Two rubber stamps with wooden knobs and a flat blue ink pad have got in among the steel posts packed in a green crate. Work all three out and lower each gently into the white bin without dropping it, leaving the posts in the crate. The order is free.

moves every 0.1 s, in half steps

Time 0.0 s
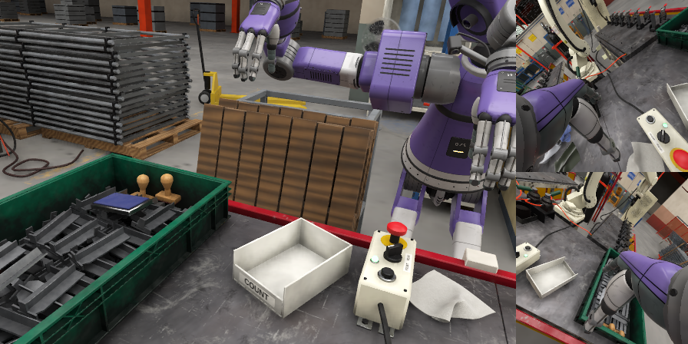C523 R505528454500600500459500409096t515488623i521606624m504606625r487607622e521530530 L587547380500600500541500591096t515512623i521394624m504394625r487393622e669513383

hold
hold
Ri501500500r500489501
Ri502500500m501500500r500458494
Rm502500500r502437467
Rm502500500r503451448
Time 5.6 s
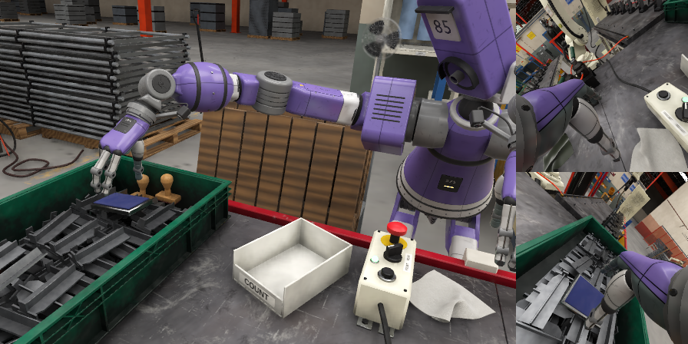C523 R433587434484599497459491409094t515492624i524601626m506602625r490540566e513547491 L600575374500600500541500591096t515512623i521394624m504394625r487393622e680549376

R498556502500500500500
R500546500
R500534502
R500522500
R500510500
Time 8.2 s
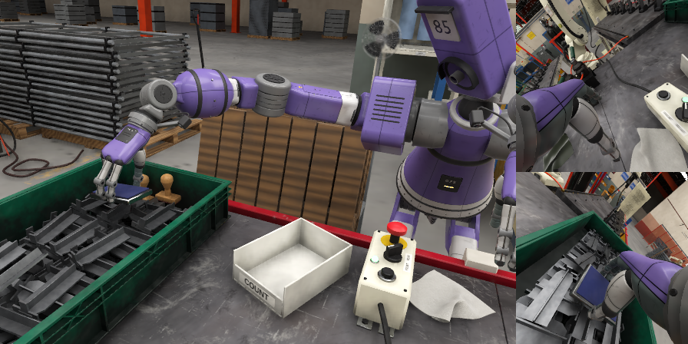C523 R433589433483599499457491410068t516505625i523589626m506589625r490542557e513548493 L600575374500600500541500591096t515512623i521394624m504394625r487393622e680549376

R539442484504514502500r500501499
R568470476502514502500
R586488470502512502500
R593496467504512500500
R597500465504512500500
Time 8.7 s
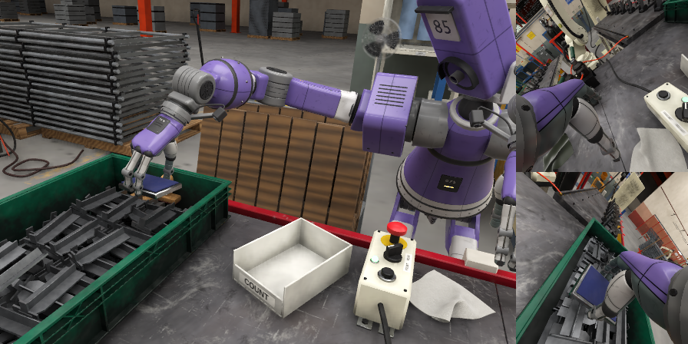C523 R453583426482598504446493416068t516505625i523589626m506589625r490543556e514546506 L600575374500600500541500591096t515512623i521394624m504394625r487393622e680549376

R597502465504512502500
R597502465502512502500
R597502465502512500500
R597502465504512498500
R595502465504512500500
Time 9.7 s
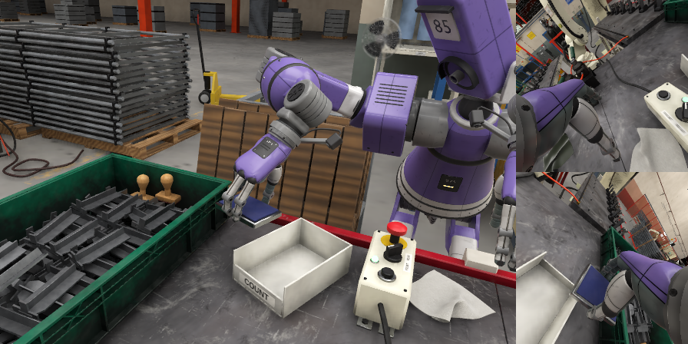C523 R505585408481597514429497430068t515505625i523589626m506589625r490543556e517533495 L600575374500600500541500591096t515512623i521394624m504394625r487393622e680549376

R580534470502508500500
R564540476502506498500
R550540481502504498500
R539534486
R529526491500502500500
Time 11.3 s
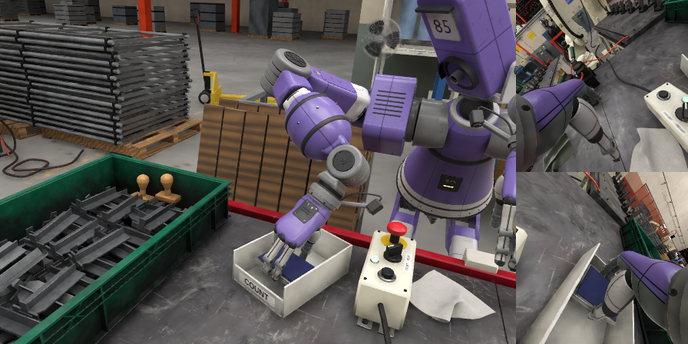C523 R523613402484597518425499434068t515506625i524589626m506589625r490543556e520533472 L600575374500600500541500591096t515512623i521394624m504394625r487393622e680549376

R500528500
R500518500
R500514500
R500508500
hold
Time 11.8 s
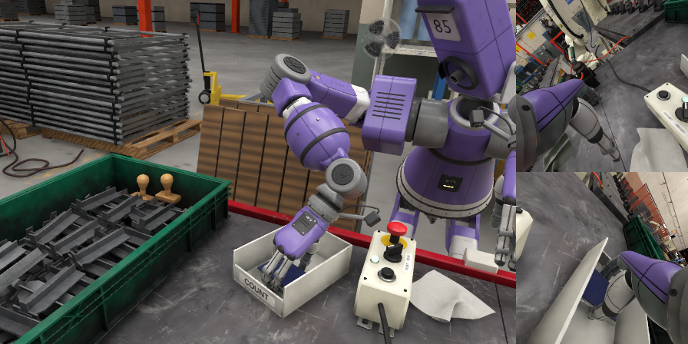C523 R522618401483597517425499434068t515505625i523589626m506589625r490543556e519535470 L600575374500600500541500591096t515512623i521394624m504394625r487393622e680549376

hold
R500500500502500500500t501524498i499488500m500488499
Rt500499500i500499500m500499500
R500498500i500501500m500501500
Rt500499500i500502500m500502500
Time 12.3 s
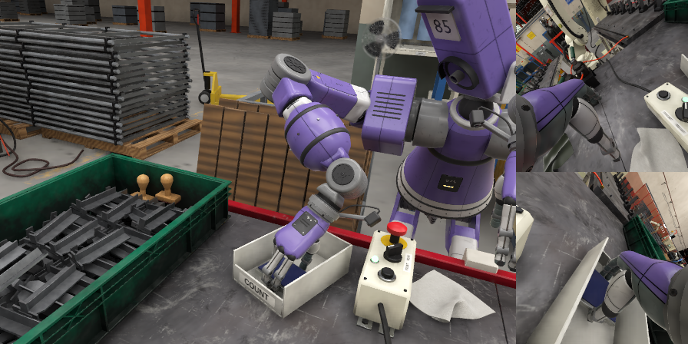C523 R523618402483597518425499434073t515502625i524590626m506590625r490543556e520535470 L600575374500600500541500591096t515512623i521394624m504394625r487393622e680549376

R500496500i500503500m500502500
Rt500499500i500503500m500503500
Rt500493500i500506500m500506500r500499504
R500496500t500494500i500504500m500505500r500498506
R500484500t500497500r500497507e497498510
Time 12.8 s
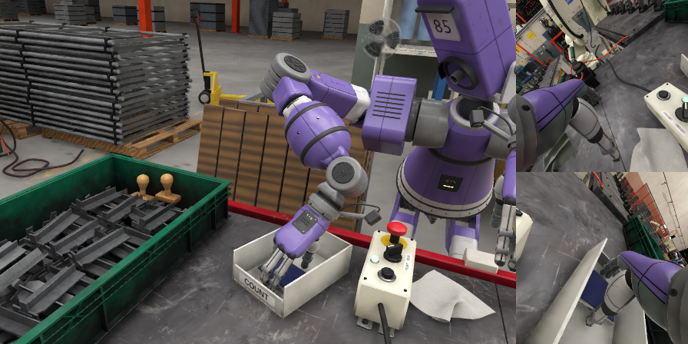C523 R523617402483597518425500434085t515496625i524596626m507597625r490541561e520534470 L600575374500600500541500591096t515512623i521394624m504394625r487393622e680549376

R500470500r500499505
R500450500r500500504
R500432500
R498416502
R493410507500502500500
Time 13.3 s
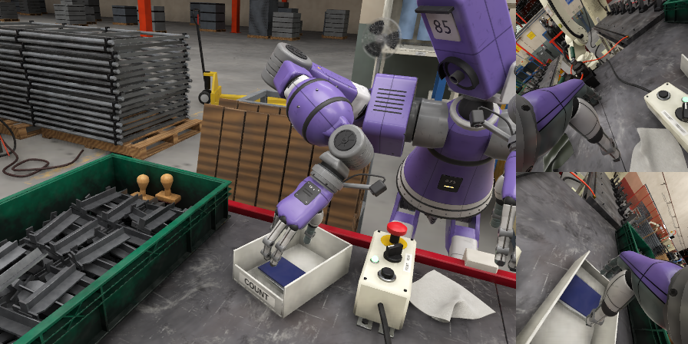C523 R522599402483597518425499434085t515496625i524596626m507597625r490541566e520529475 L600575374500600500541500591096t515512623i521394624m504394625r487393622e680549376

R474410523500508500500
R453422539502514500500
R437432552502520502500
R429446559502524502500e489512557
R424462565502528502500e487524553
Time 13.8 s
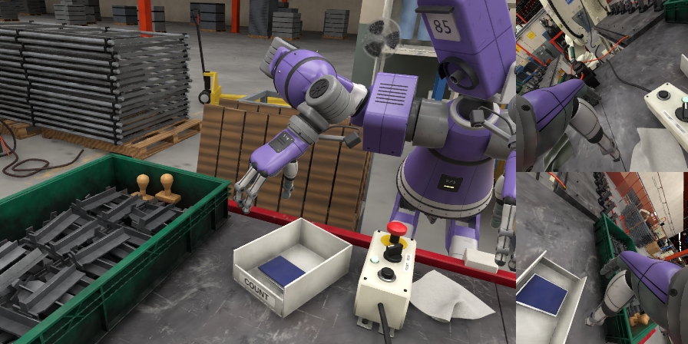C523 R508581415486597521415499447085t515496625i524596626m507597625r490541566e519527490 L600575374500600500541500591096t515512623i521394624m504394625r487393622e680549376

R418478568504532502500
R418488568504532502500
R416492568504532502500
R414492570504534502500
R416492570504534502500
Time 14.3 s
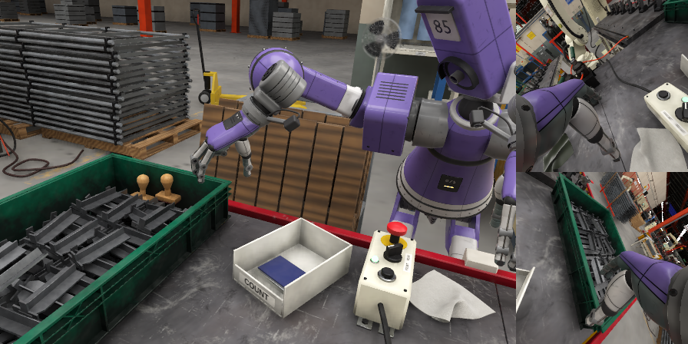C523 R486578434494596527403501475085t515496625i524596626m507597625r490541566e517534502 L600575374500600500541500591096t515512623i521394624m504394625r487393622e680549376

R416492568504532502500
R414492570502532502500
R414492570502534502500
R416492570504534502500
R420494566504530502500
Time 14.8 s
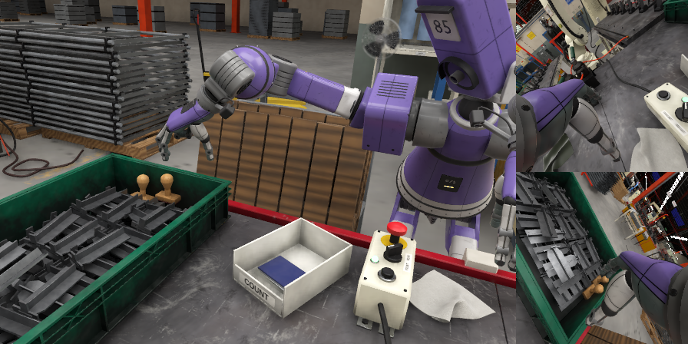C523 R464575453503596529400501506085t515496625i524596626m507597625r490541566e516538507 L600575374500600500541500591096t515512623i521394624m504394625r487393622e680549376

R423496561504528502500
R431500557504524502500
R442504548502518502500
R457506534502512502500
R470506523502510502500
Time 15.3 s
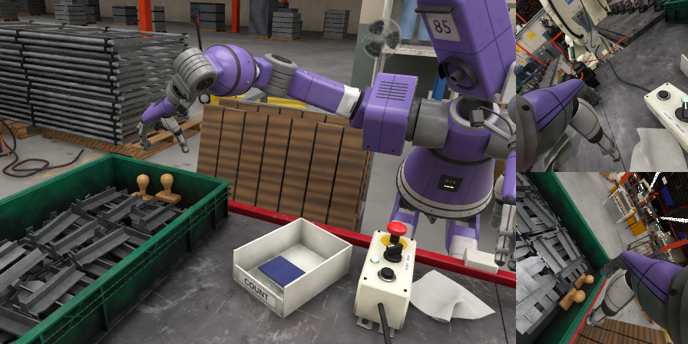C523 R449576466509595530403501523085t515496625i524596626m507597625r490541566e516538504 L600575374500600500541500591096t515512623i521394624m504394625r487393622e680549376

R483504512
hold
hold
R500500500
R500504500t500501500i500498500m500497500
R502520502502500500500t500507500i500492500m500492500
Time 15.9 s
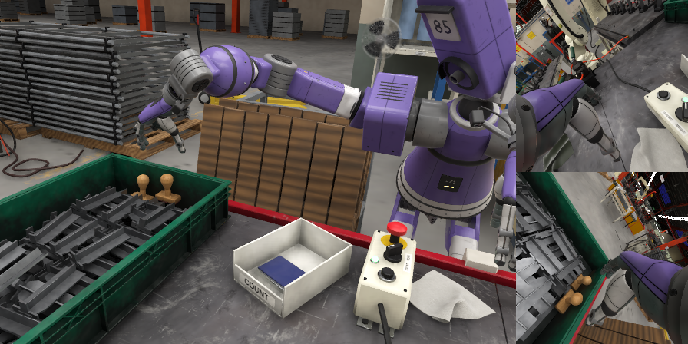C523 R447577467508595531403501525084t515497625i524596626m507596625r490541566e516538504 L600575374500600500541500591096t515512623i521394624m504394625r487393622e680549376

R503540506506500499500t500510500i500489500m500488500
R501552508506500499500t500510500i500489500m500488500
R501554506506500499500t500509500i500489500m500489500
R503550506t500509500i500496500m500495500
R502546504502500500500t500507500i500496500m500496500
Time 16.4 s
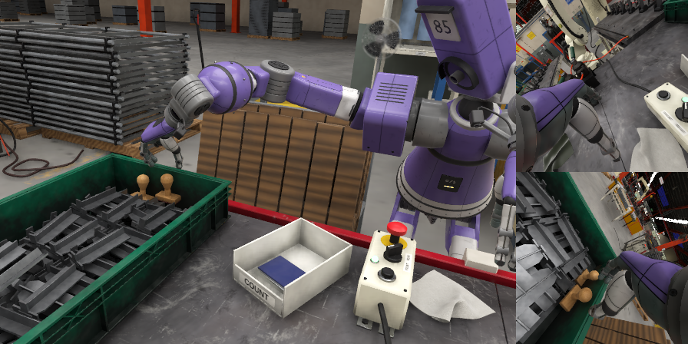C523 R448589468509593535403500525053t515511625i524580626m506580625r490541566e515542505 L600575374500600500541500591096t515512623i521394624m504394625r487393622e680549376

R500542502t500508499i500494499m500494499
R500538502t500499500i500498500m500499500
R500532502t500503500i500498500m500498500
R502526502t500499500i500502500m500502500
R500514500m500501500
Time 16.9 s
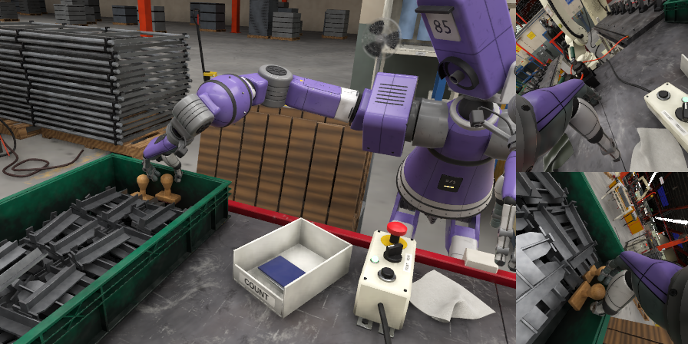C523 R448599469509593536403500525045t515517625i524576625m506576625r490541566e514545505 L600575374500600500541500591096t515512623i521394624m504394625r487393622e680549376

hold
hold
hold
Rt500506500i500495500m500495500
Rt500512500i500489500m500489500
Rt500512500i500488500m500488500
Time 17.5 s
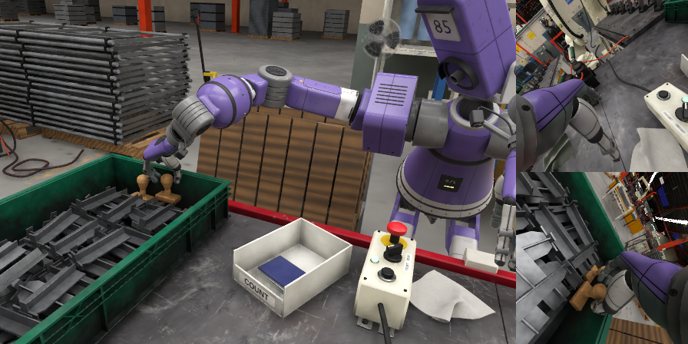C523 R448599469509593536403500525036t515521625i524573625m507572625r490541566e514545505 L600575374500600500541500591096t515512623i521394624m504394625r487393622e680549376

Rt500511500i500489500m500489500
Rt501511497i499495499m500496498
Rt503527490i498489496m499490495r500500497
Rt505541480i497482493m499483491
Ri497479492m499482491r500500497
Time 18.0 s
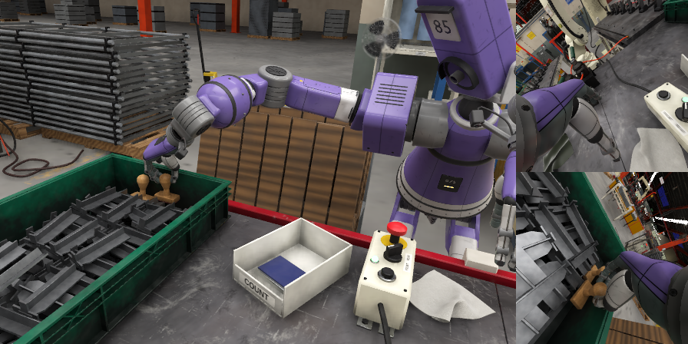C523 R448599469509593536403500525023t516529624i524568625m506566625r490541563e514545505 L600575374500600500541500591096t515512623i521394624m504394625r487393622e680549376

Rt504540480i497476491m499479490r500500497
hold
Rr500500497
hold
Rm500480491r500501497
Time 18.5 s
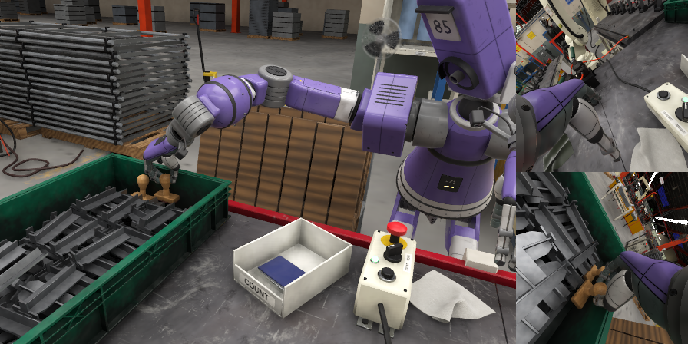C523 R448599469509593535403500525022t515530624i524567625m505565624r490541559e514545505 L600575374500600500541500591096t515512623i521394624m504394625r487393622e680549376

R500490500t504538481i497477492m500481492
R500472498
R499448494t504538482i497478492r500501499
R497432492500496500500t504537483m499482492r500501499
R499418484502488500500t504536483i497479492r500501499
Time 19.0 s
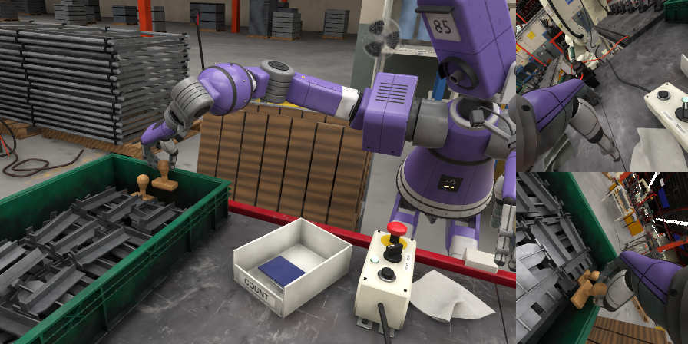C523 R448587468508593536403500523022t515529624i524567625m505565625r490542556e515542504 L600575374500600500541500591096t515512623i521394624m504394625r487393622e680549376

R502412474502480500500t504535484i497479493e507472491
R521420462500472500500m501483493e506480503
R552448455500468500500
R576474451500468500500
R586492450500470498500t503534485i498480493m499483493
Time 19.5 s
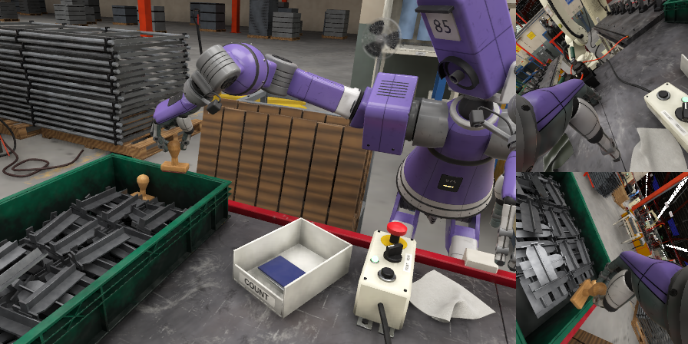C523 R459572456498593537400499496022t515529624i524567625m507565625r490543556e516538507 L600575374500600500541500591096t515512623i521394624m504394625r487393622e680549376

R590500451500470498500
R594502451500470498500t503533486i497481493m499484493
R594504451498472498500t503532486
R594504449498470496500t503531487i496482494
R594504449500470496500m499485494
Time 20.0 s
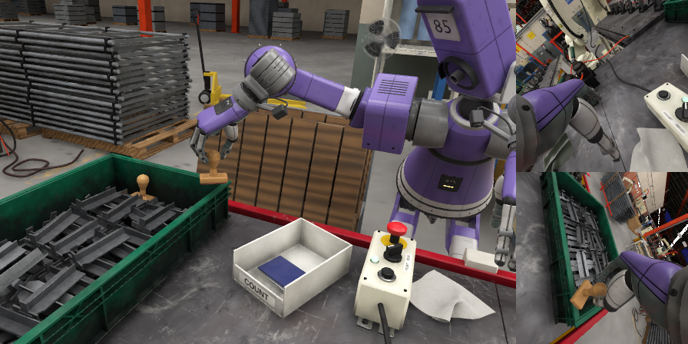C523 R484572442488593534405500467022t515529624i524566625m507565625r490543556e517538509 L600575374500600500541500591096t515512623i521394624m504394625r487393622e680549376

R592502451500470498500t504533486
R594504451500470498500
R596504449500470496500t504534485i497481493m499484493
R592504451500472496500e507470469
R594502449500470498500e509468463
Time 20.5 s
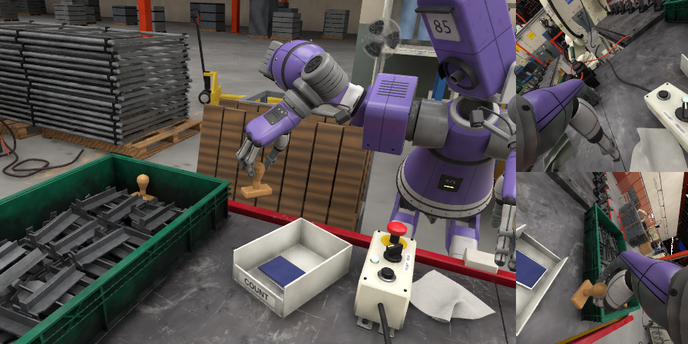C523 R508573429480593530418501443022t515529624i523567625m505565625r490543556e518530503 L600575374500600500541500591096t515512623i521394624m504394625r487393622e680549376

R592506451500470498500t504535484i498480493m501484493
R590510451500472496500
R588518452500474496500t504536484i498479493m500483493
R580528456500478498500i497480493
R569534461498482498500t504535484i497480493
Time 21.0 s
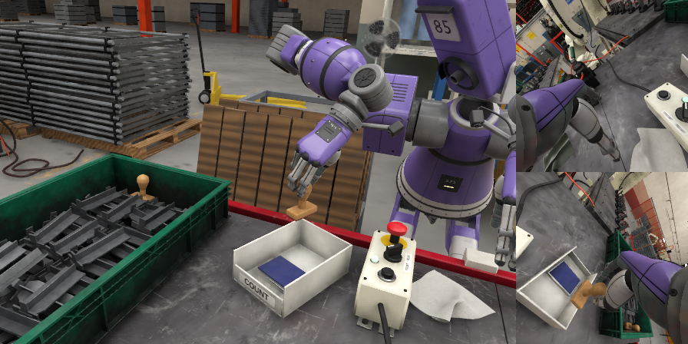C523 R531577416473593525434501425022t515529624i524567625m506565625r490543556e523520490 L600575374500600500541500591096t515512623i521394624m504394625r487393622e680549376

R555536469498488498500t504535485m500484493
R542532476500492498500
R530524481500492498500
R519516488t504534485i497481493
R508506495t503531487i497483494m499486494
